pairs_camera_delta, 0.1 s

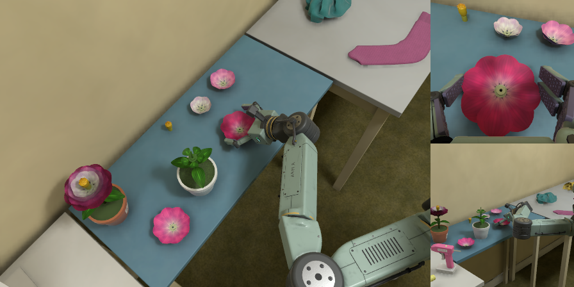R 67 -55 1064, -60 -9 80, 51 -81 29, 108. Base. Camera 942, -8 -48 -87

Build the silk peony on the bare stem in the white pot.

position x=-1 y=-5 z=-10 grip=-1 | base forward=+0 left=+0 turn_left=+0.0
